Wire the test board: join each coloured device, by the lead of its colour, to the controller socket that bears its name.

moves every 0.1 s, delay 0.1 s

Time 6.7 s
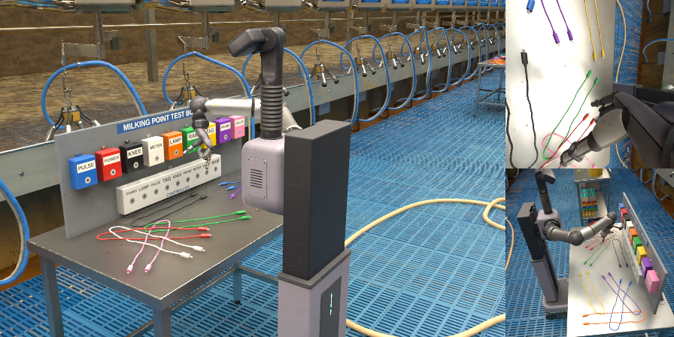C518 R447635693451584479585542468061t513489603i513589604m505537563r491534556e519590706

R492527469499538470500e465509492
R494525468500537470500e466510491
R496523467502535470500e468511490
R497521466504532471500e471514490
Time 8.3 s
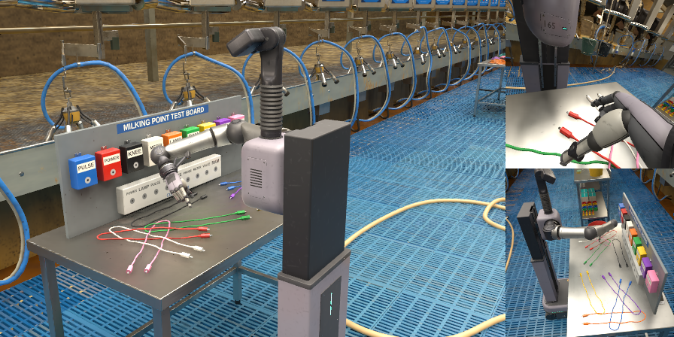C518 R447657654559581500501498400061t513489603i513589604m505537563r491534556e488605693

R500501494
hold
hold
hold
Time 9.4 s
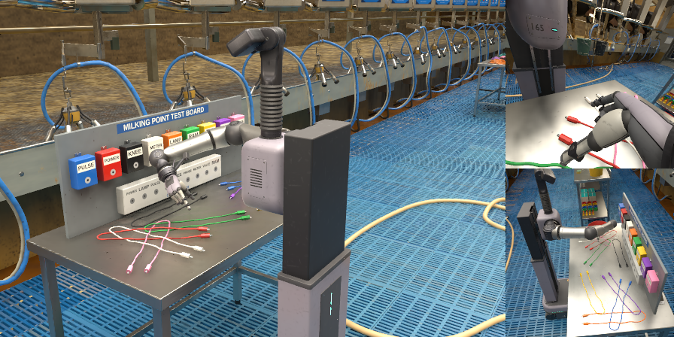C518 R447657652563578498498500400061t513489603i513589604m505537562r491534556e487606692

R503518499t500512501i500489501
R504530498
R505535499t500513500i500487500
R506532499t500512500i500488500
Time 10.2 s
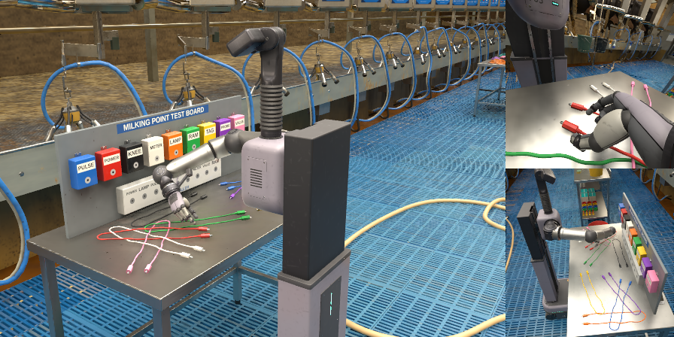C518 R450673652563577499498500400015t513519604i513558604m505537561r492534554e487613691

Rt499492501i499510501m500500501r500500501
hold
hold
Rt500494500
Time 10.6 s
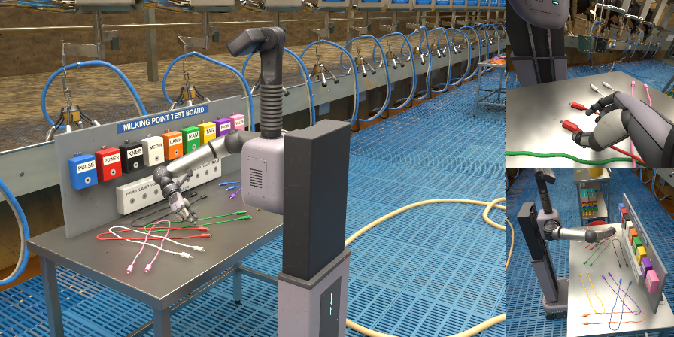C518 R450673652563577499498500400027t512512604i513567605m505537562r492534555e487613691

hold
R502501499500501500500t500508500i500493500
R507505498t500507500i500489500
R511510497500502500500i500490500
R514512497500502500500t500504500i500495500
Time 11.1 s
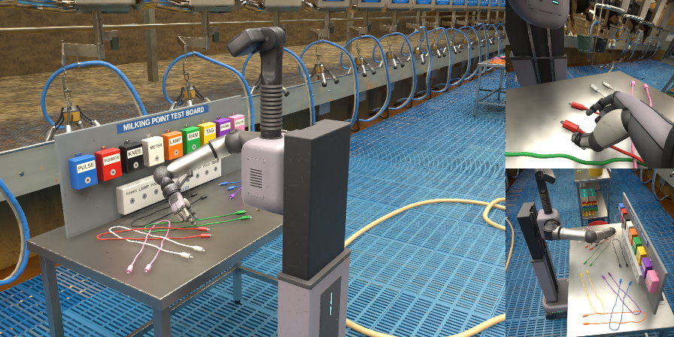C518 R452675651563577498497500400017t512518604i513559605m505537562r492534555e488614692

R513513498t500504500i500498500
R510513498500501500500i500499500
R506512499i500496499
R503509499t501509498i502489497m500500499r500500499
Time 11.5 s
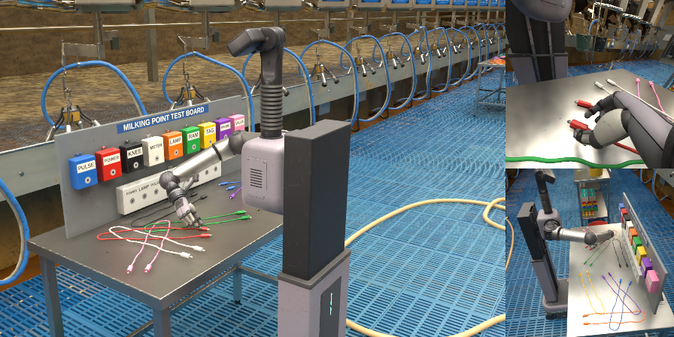C518 R455679651563577497495500400013t513521604i513557605m505537562r492534555e490616694

R502507499t500502500i500498500m500500501r500500501
R501505499t500499500i499503501m500500501r500500501
R501503499i499506502m500500501
Rt499497501
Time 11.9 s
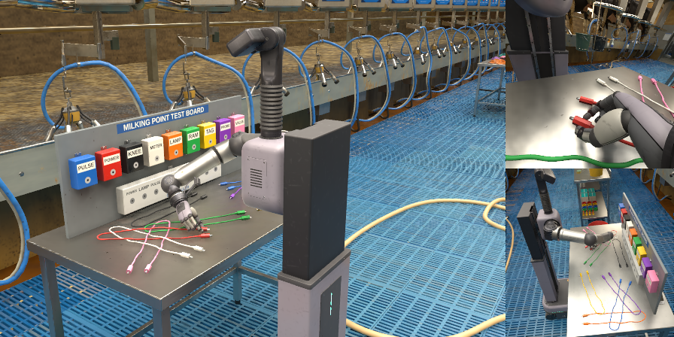C518 R456681651563577497495500400008t514525604i513553605m505537563r492534556e490616694

R501502499i499504501r500500499
Rt498497501i499505501
hold
Rt498496501i499506501
Rt499504500i500497500
Ri500496500
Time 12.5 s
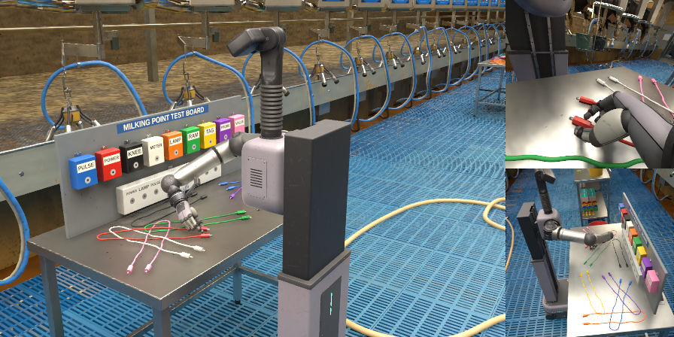C518 R456681651563577497495500400009t514524605i513554605m505537563r492534555e490616694

Rt499505500i500495500
Rt499505500i500494500
Rt499500500
Rt499508497i501491497m500500499
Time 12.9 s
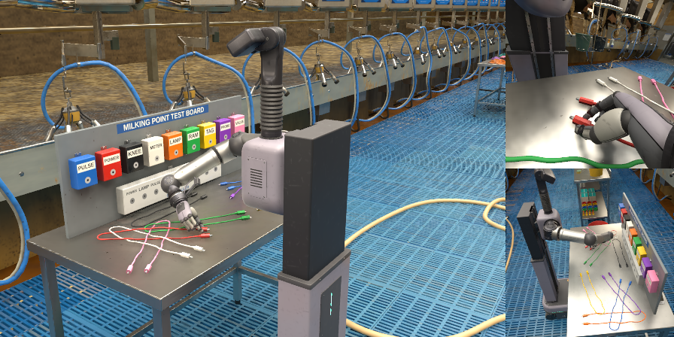C518 R456681650563577497495500400005t514526605i513551606m505537563r492534555e490617694

Rt501518493i503483492m500500497r500500498
Rt502526488i504476487
Ri504477489m500500497r500500497
Rt501524490m500500497
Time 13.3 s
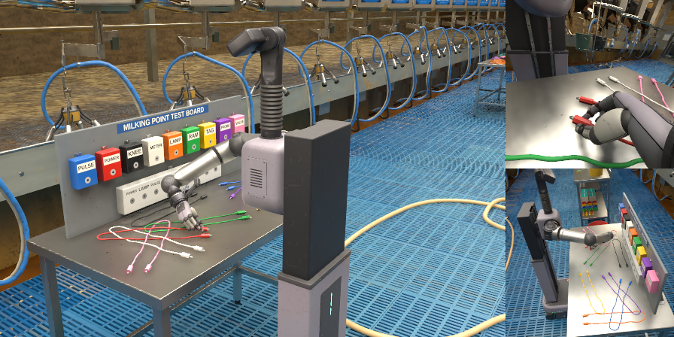C518 R456681651563577497495500400002t515529604i514550605m505537560r492534553e490617694

Rr500500498
Ri504477489m500500497r500500498
R500501499
R500498499m500500497r500500498
R500492499
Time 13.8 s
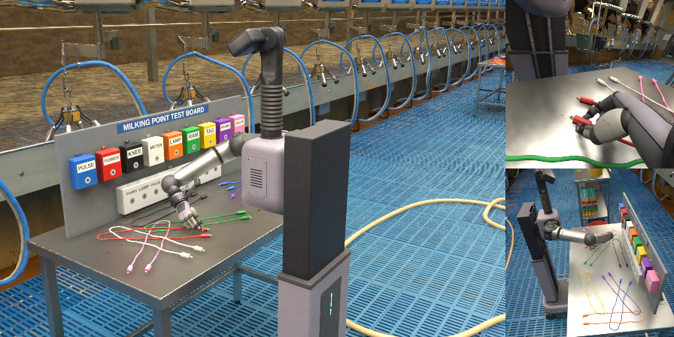C518 R456681651563577497495500400002t514528604i513549605m505537556r492534550e490616694

R500485499t501523490i504479490m500500498r500501498
R500479499t501516494i503485494m500500498r500501498
R500477499t501511497i502490497m500501498
R500480499r500501499
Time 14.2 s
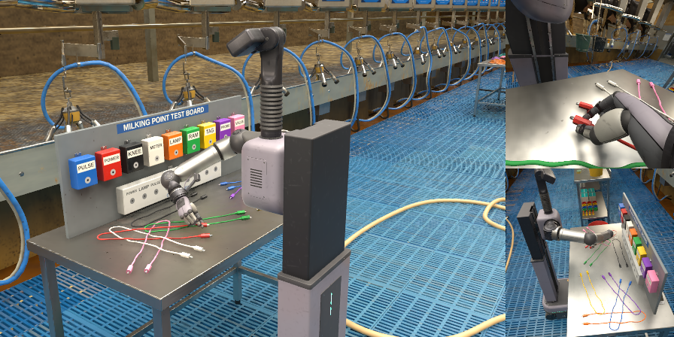C518 R456675651563578497495500400003t514528604i514550605m505537553r492535548e491613695

R500487500i501489496r500501499
R501494499
hold
hold
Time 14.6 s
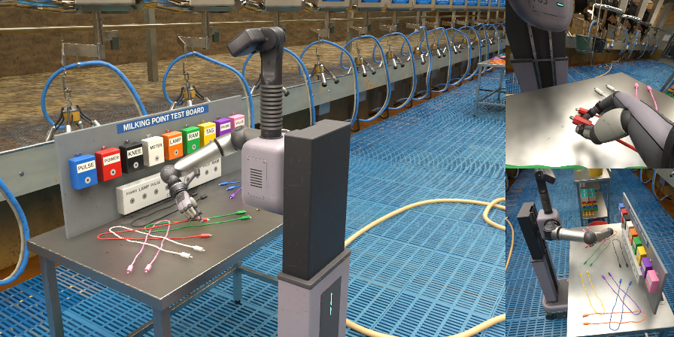C518 R456672651563577497495500400004t513528605i514550605m505538553r492536547e492611696

hold
R499491499501495500500
R498483498502489500500
R495478496503479501500e480490485
R493478495505471501500e474489478
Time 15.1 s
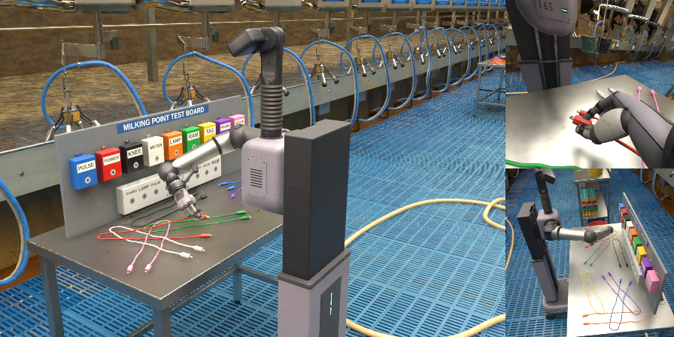C518 R455666651562578510512502401004t513528605i514550605m505538553r492536547e489609693

R490479494506464501500
R490481494506461502500
R489483495506460503500e472480466
R489485496506459503500e475471463
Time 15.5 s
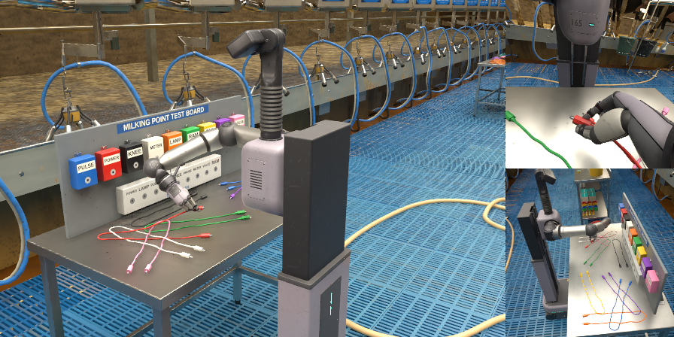C518 R451661650550578538551509415004t514528605i514550605m505538553r492536547e478604683

R488488498506459504500e478465461
R486491500505459505500e483461460
R483493503504460506500e489465465
R480496506503460506500e493475473
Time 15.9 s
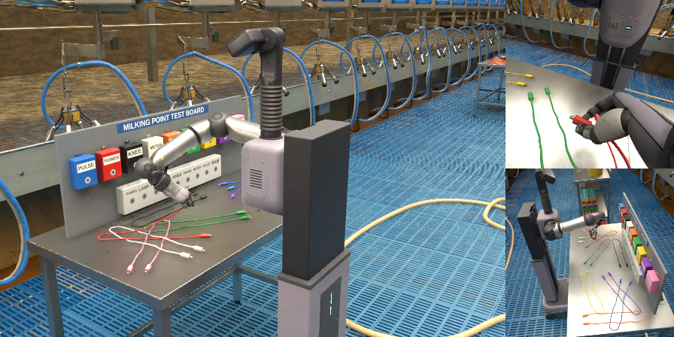C518 R445657651519576562586518451004t514528605i514550605m505538553r492536547e471591669

R477499509502459506500
R474501512502459506500
R471504515501460507500
R469507517500460507500t502515495i502487496
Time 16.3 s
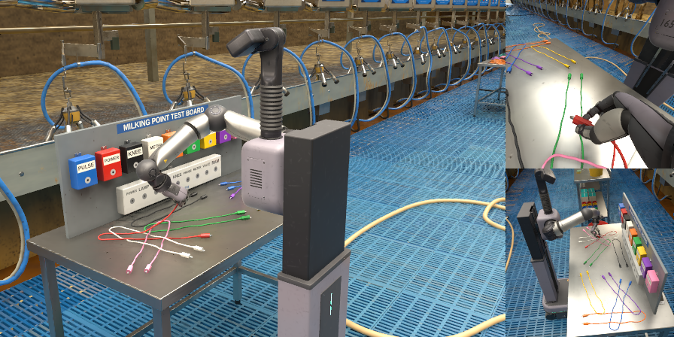C518 R433658656476574562596527505004t514528605i514550605m505538553r492536547e471586664

R466509520499460507500t502513495i502488496
R464510521498461506500t502516494i502486494
R462511523497462506500t502517493i502483493
R460511525496463505500t502520492i503481491
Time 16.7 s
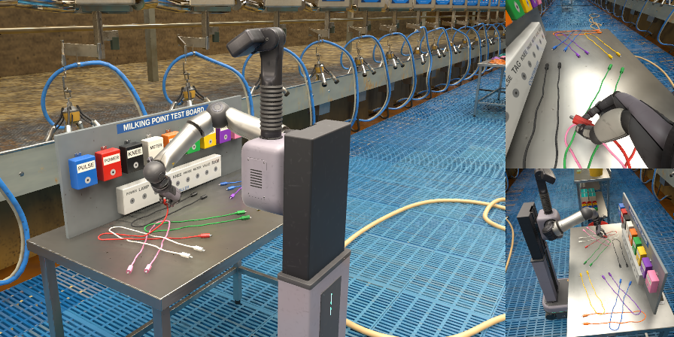C518 R420661663448573544584533543003t514529604i513550605m505538553r492536547e473584668

R459510527496466505500t502522491i504479491
R461509527497471504500t503524489i505476489
R467507523498481503500
R475505518499489502500
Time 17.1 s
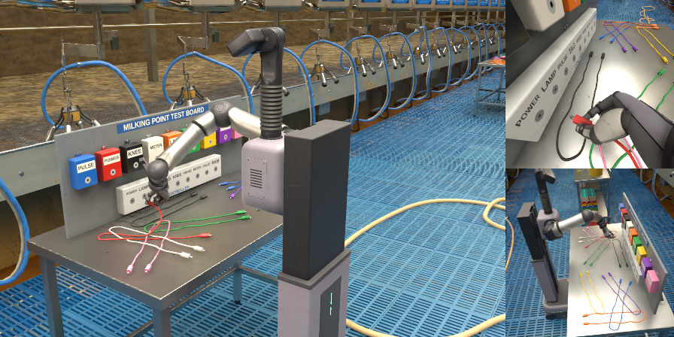C518 R406665671433572519561539569002t514529604i513550605m505538553r492536547e476586674

R486502510499495501500
Rt502520492i504479491r500501500
Rt501512496i503486495
Rt501510497i502489496
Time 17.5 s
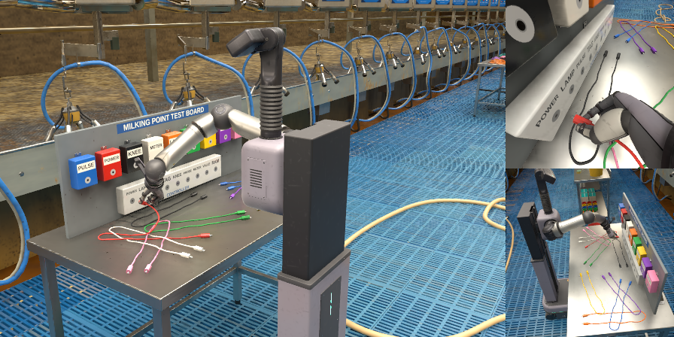C518 R402665674432571515558540571003t514529604i513551605m505538553r492536547e476587675

hold
hold
R495500501500499500500
R489501503501498501500
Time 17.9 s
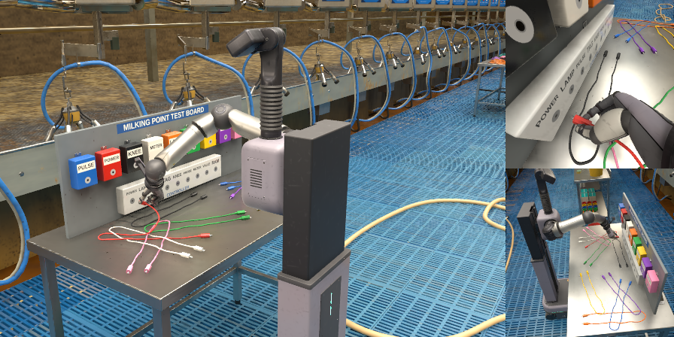C518 R402665674431571515557540571004t514528604i513550605m505538553r492537547e476587675

R486501504
R487501504501498501500
R491500503
R494500503500499500500
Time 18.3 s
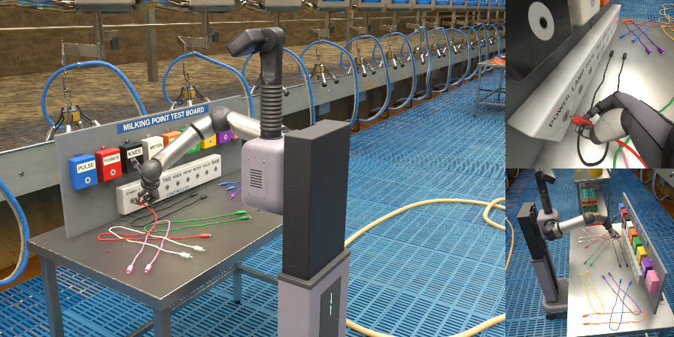C518 R397666676430570514555540573004t514528604i513550605m505538553r492537547e474590674

R495499502
R496499501
R496498501
R496498501t501513496i502488496
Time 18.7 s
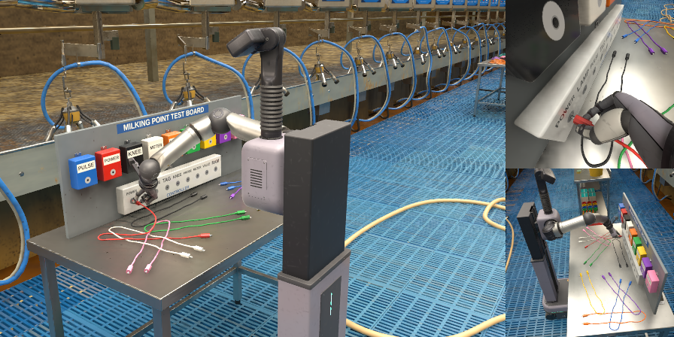C518 R396666676431571514555540573003t514528604i513551605m505538553r492537547e474591673

Rt502515495i503485495
Rt502517493i503482493
Rt503519492i503479491
Rt503520491i504477489
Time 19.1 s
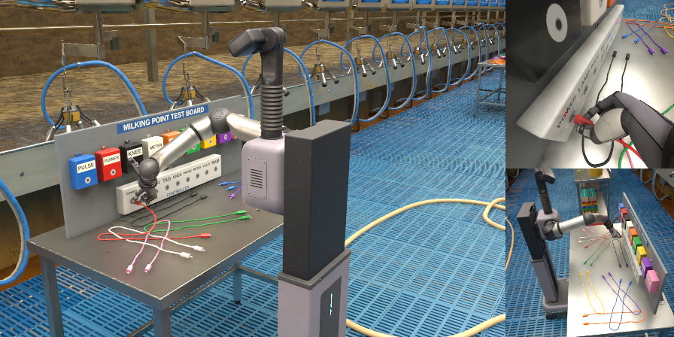C518 R395666677431571514555540573002t513530604i514551606m505538553r492537547e474591673

Rt504522490i505474488
hold
Rt504523490
R497499501t504525488i506472486
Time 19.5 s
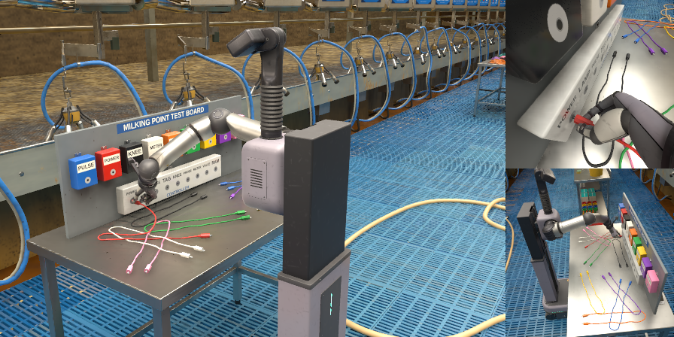C518 R395666677431571514555540573002t514530604i513551605m505538552r492537547e474591673

R495498502t504526488
R492498503
R490497504
R490498504
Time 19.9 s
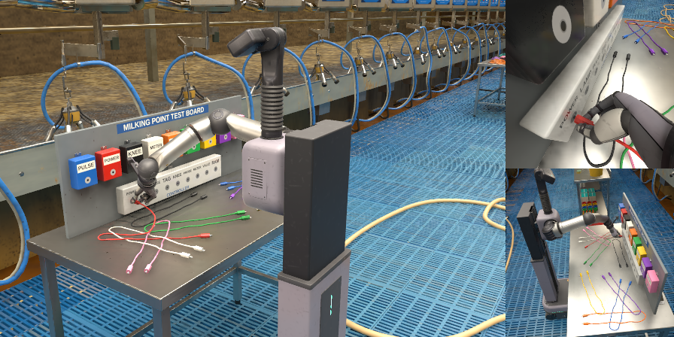C518 R394665677431571514556540573002t513531604i513551605m505538552r492537547e473592673

hold
R491498504
hold
R494499502t504525488i506471485
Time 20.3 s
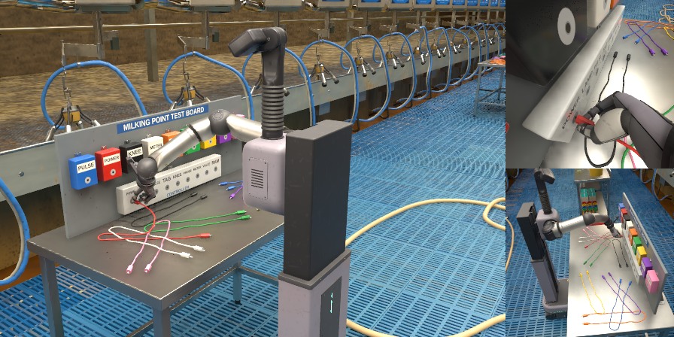C518 R394665677431571514556540573001t512531603i513552606m505538552r492537547e473592672

R498500501
R499500500
hold
hold
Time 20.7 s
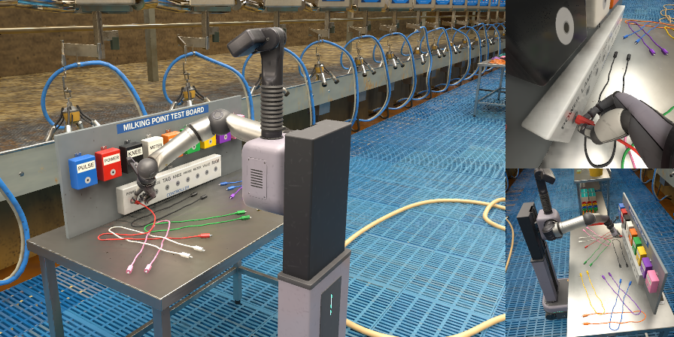C518 R394665677431571514556540573001t512531603i513552606m505538552r492537547e473591673

hold
R497499501
R497499502
R495499503
R492498504
R491498504
R491498505
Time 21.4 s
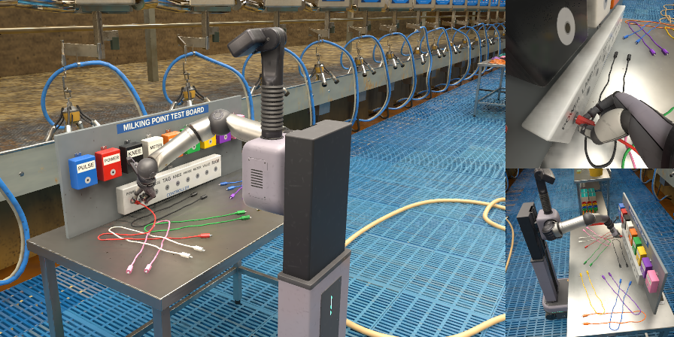C518 R394665677431571514556540573001t510532603i513552606m505538552r492537547e473592673

R491499504
R492499503
R497500500
R500500499
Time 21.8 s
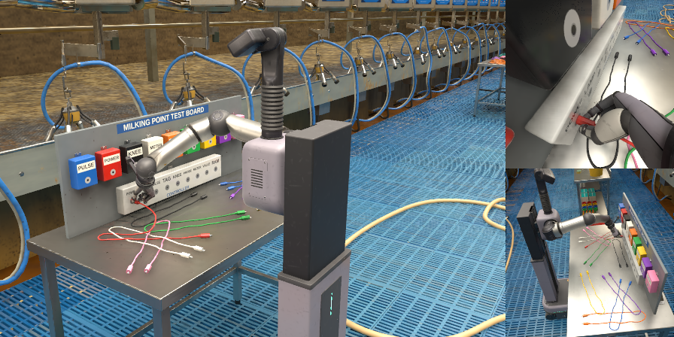C518 R393665678431571514556540573001t510531603i513552606m505538552r492537547e473592673

R500500498
hold
R499499499
hold
Rt507525487
Rt505519491i504477490
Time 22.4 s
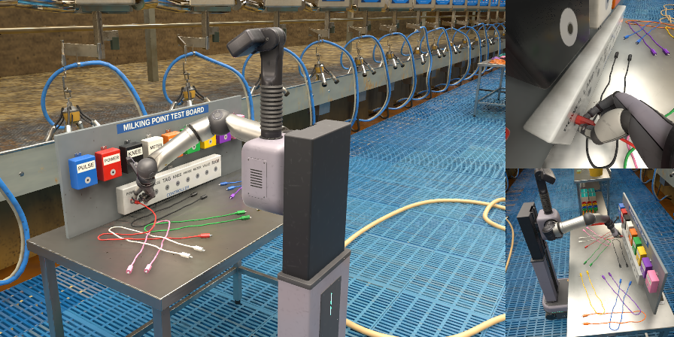C518 R394665678431571514556540573001t511531603i513552606m505538552r492537547e473592673

R499499499t501507498i501492498
R500499498t499499500i499501500
Rt500498500i499502500
R502498497500499500500t500497500i500503500
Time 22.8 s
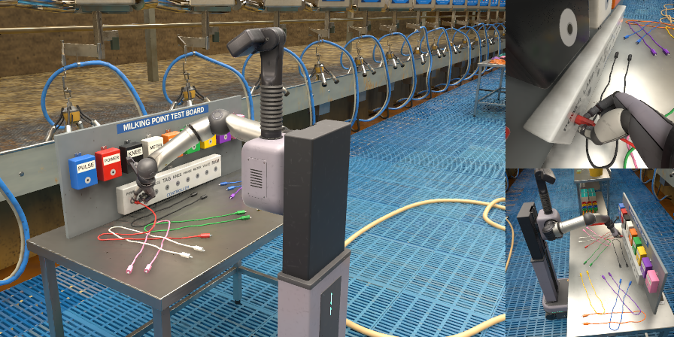C518 R394665678431571514555540573004t510530604i513555606m505538552r492537547e473592673

R509494494501496500500t500496500i500503499
R518488492503492499500t501487501i500511499m500499504r500498503
R532486495507484497500t501484501i500515499m500500505r500497505
R542487499512476495500t502486501i500511500m500500505r500498505
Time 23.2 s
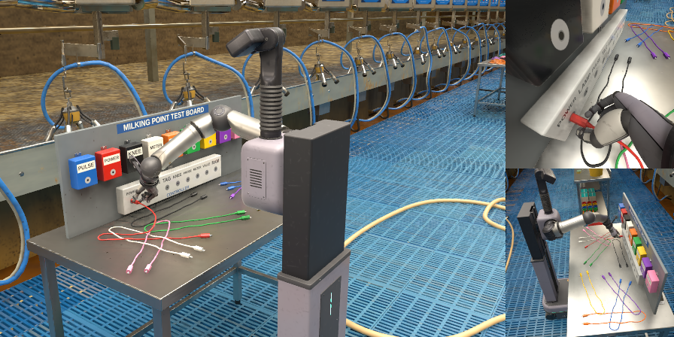C518 R399662676430571510548536580020t511519604i513565605m505537556r492535550e477585676

R549491505516470495500i500503500m500500505r500499505
R550495509518466496500m500499504r500500504
R550498512519464497500m500499504
R550499514520464499500
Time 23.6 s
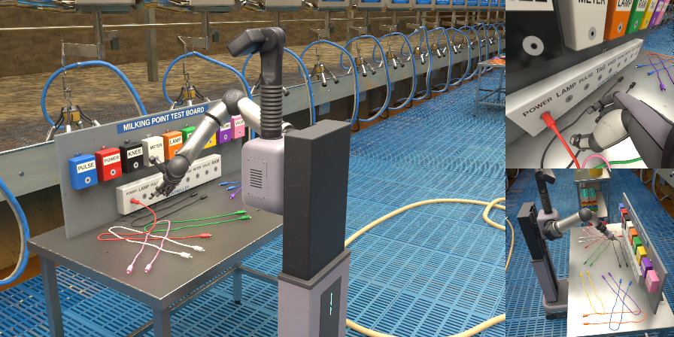C518 R416660679432574498513515598029t512511605i513568605m505537561r492534555e489574683

R550500515520464502500
R549501516519463504500
R548501519517463506500
R547501524515463508500
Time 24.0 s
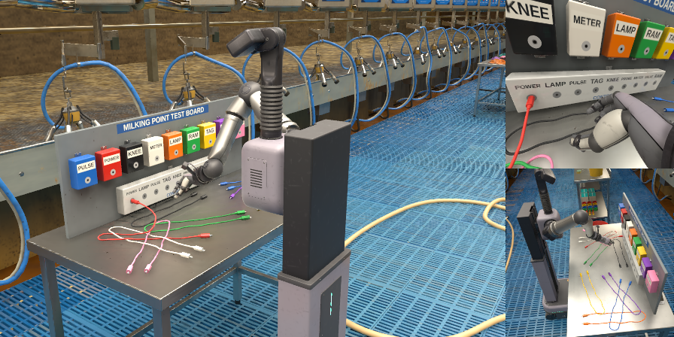C518 R434660685434573485469491595029t513511605i513568605m505536562r492534555e505571693

R544502531511466508500
R541503538508469507500
R533504540504476504500
R523505538501484500500
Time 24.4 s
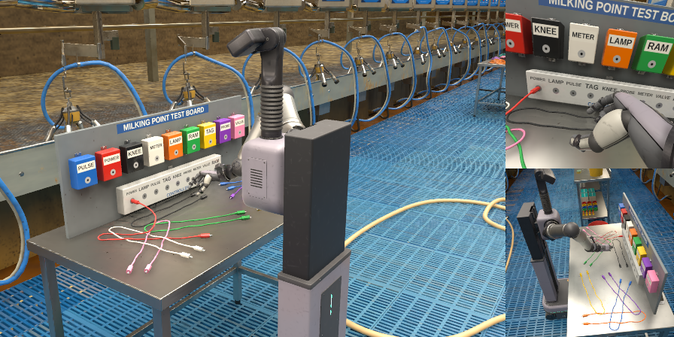C518 R449661697436569467437478575029t513511605i513568605m505536562r492534555e535578703

R514504535499490498500
R510503534498492497500e541532503
R509503537497495497500e527521501
R509505542496497495500e493496500
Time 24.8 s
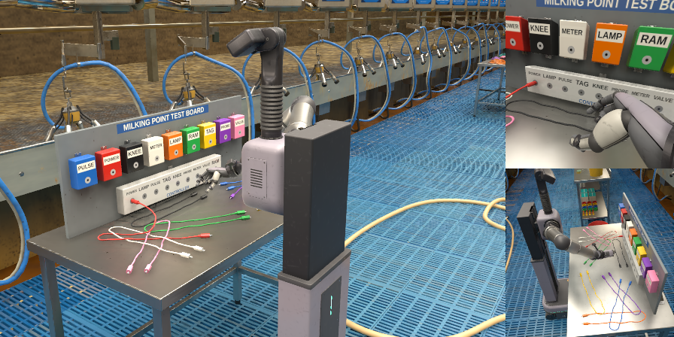C518 R455663712442570458429482568029t513511605i513568605m505536562r492534555e550588705

R506506544495498493500
R503506545494497492500
R502509549492497492500
R502514550492496492500
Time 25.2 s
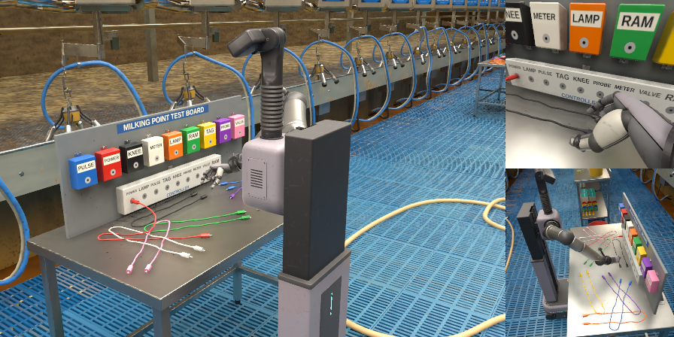C518 R457666729450571451425494566029t513511605i513568605m505536562r492534555e534581705

R500519536494494494500
R498520518497494496500
R497514505499496499500
hold
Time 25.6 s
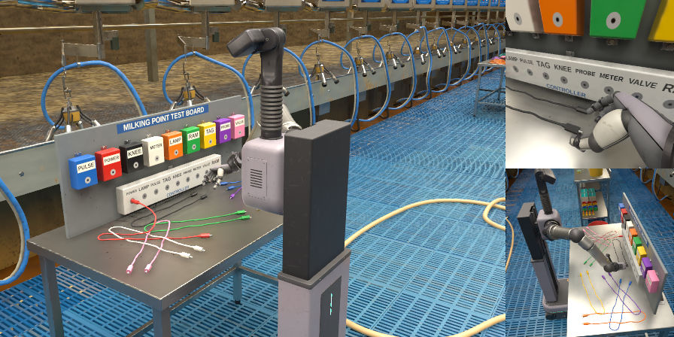C518 R457672736457571444421500561029t513511605i513568605m505536562r492534555e521588706

hold
hold
hold
R497505497500500500500t500505500i500495500
R494511494
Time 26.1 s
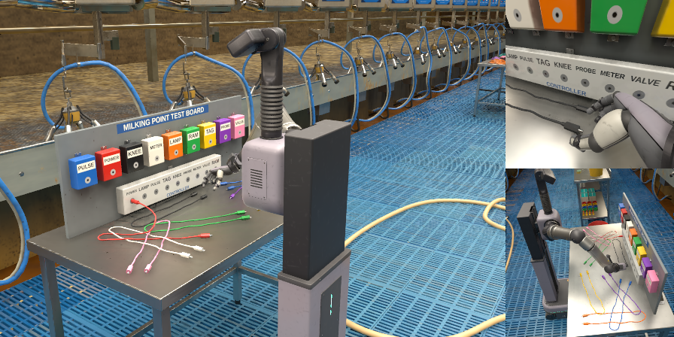C518 R456673736457571444421500561029t513511605i513568605m505536562r492534555e520589706

R491517491t500505500i500495500
R491518491t500505500i500495500
R492516492t500504500i500495500
R494511494500499501500t500505500i500495500
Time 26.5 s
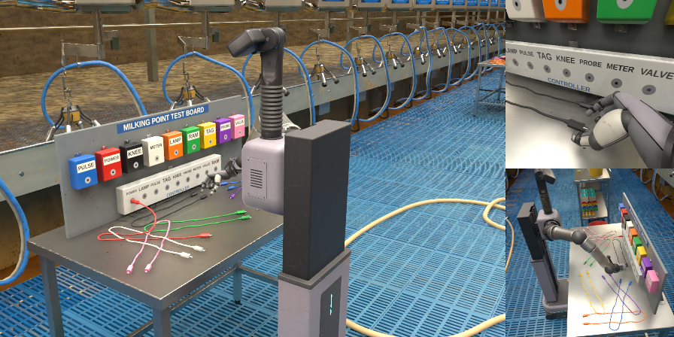C518 R453679734457571444421500561019t513517605i513561605m505536562r492534555e518593706

R497506496t500505500i500495500
Rt500505500i500495500
Rt500505500i500495500
Rt499505500i500495500
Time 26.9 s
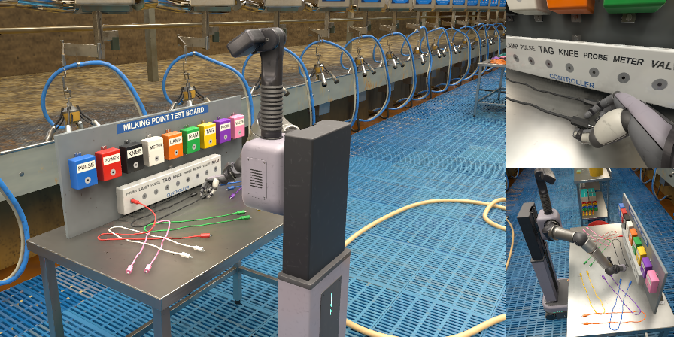C518 R452681733457571444420500560010t513523605i513555605m505536562r492534555e517595706

Rt499506500i500495500
Rt499506500i501494500
Rt499506499i501494500
Rt499507498i501494498
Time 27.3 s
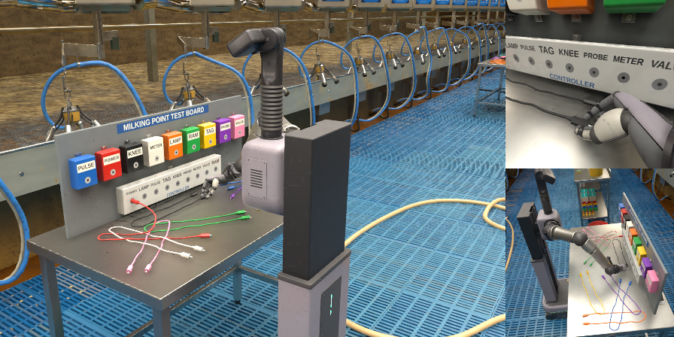C518 R452681733457571444420500560005t514527605i513551606m505536562r492534555e517595706

R499496499t501516494i503485494m500500498r500500498
R499492499t501519492i503482491m500500497
R499485498t501512496i502488496r500500497
R500480498m500500497
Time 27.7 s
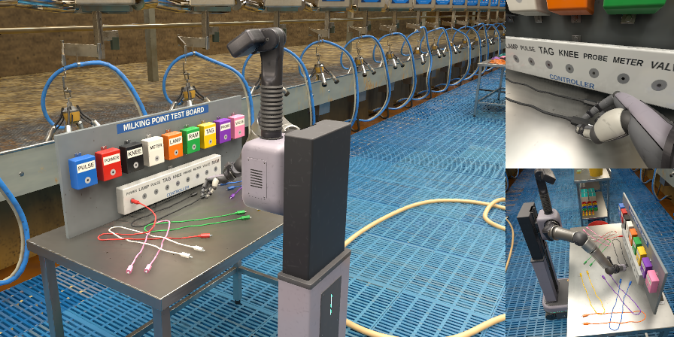C518 R452680733457571444420500560003t513528605i513550605m505537560r492534553e517593706

R500477498i502489496r500500498e507483498
R500477499m500500497r500500498
R501484499
Rm500500497r500500498
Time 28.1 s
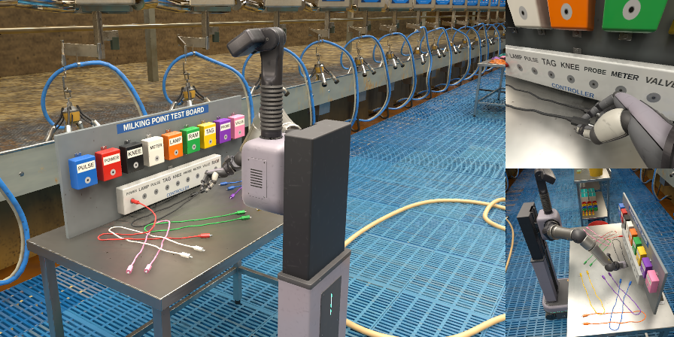C518 R452672733457571444420499560003t513528605i513550605m505537557r492534551e519587705

hold
Rm500500498r500501498
hold
R500499498m500501498r500501498
R504499493500496500500
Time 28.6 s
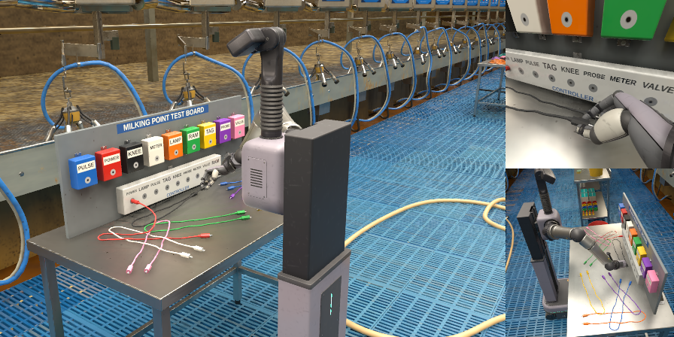C518 R452671732457571444420500560003t513528605i513550605m506537553r492535548e519586705

R510499485500490500500
R517499475500483499500
R523500467500478499500
R527503461500473500500e501497499
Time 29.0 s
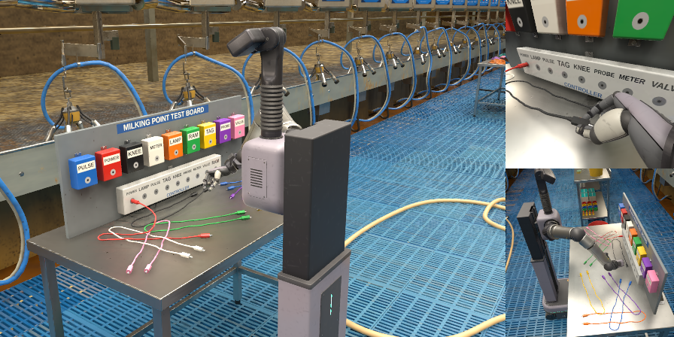C518 R458671725468571437411500546004t513528605i513550605m506538553r492535547e519585705

R530507458500471500500t502513496i502487496r500501500
R528513461500472500500t502515495i502485494
R523517467500476499500t502518494i503482493
R515520478500483499500t502516495i503485494
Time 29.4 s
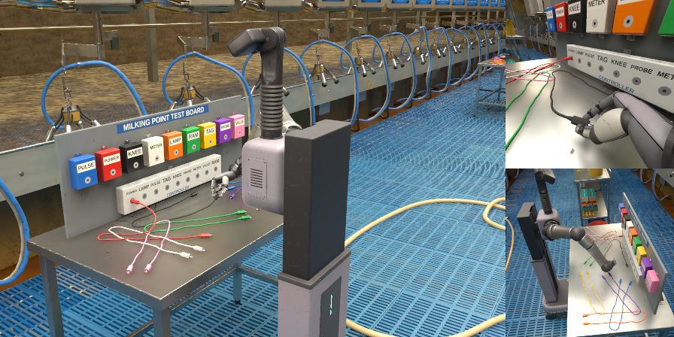C518 R468676711491571430401500513003t514528605i513550605m506538553r492536547e518586705

R507519488500490500500t501511496i502489496r500500499e494517503
R503513495500495500500e498513503
hold
hold
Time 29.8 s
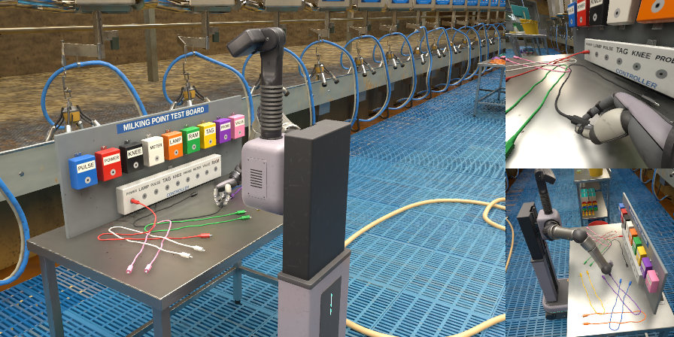C518 R470681708498571430400500504004t515528604i513550605m506538553r492536546e517590705

hold
hold
Rt500507498i501494498
Rt500501500i500499500
Rt500499500i500501500
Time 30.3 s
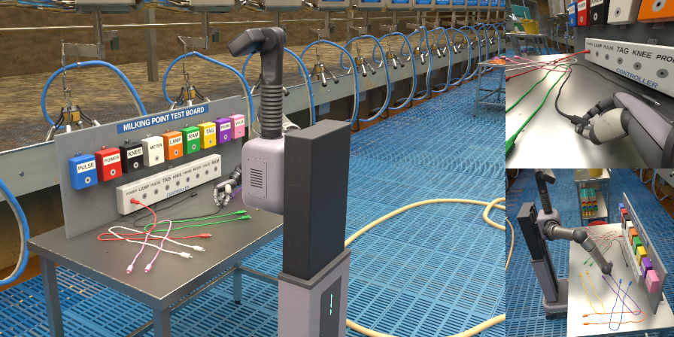C518 R470681708498571430400501504004t515527604i513550605m506538553r492536546e517590706

Rt500497500i500502500
Rt500496500i500503500
Rt500493500i500508500m500500502r500499502
Rt499486500i500515500m500499504r500499504
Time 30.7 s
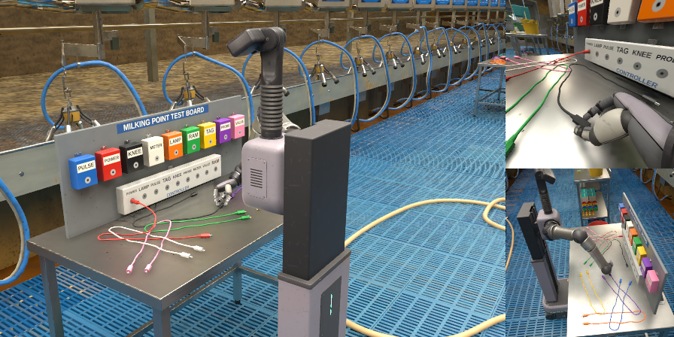C518 R470681708498571430400501504009t515524605i513553606m506538553r492536546e517590706

Rm500500505r500500505
Rt499492500m500500505r500499505
Rt499497500m500500505r500499504
Rm500499504r500499504
